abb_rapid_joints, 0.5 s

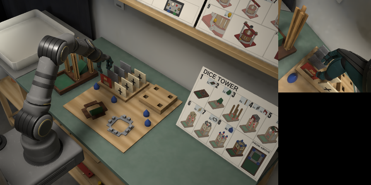R joints -15 32 14 98 -55 26 68, 545 212 126, -1 0 -100, 100 5 -1, 31, tips 13 17 105, 20 61 105, 6 61 105. Torso joints 578. Base. Camera -201 -800 1119, 51 53 -68, 71 -70 0
MoveAbsJ [-15.4,32.2,14.3,97.8,-54.7,25.6,67.6], vmax, fine, tool0;
g_MoveTo 31.2;
Set_thumb [12.9,17.3,104.8];
Set_index [19.8,61.2,105.1];
Set_middle [5.7,61.0,105.0];
Set_torso [578.5];
Set_base [0.0,0.0,0.0];

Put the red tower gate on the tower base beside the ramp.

MoveAbsJ [-17.0,33.7,12.0,98.1,-57.2,23.5,70.6], vmax, fine, tool0;
g_MoveTo 31.1;
Set_thumb [12.7,17.1,104.8];
Set_index [19.2,61.3,105.2];
Set_middle [4.9,61.6,105.1];
Set_base [0.0,-0.2,0.0];
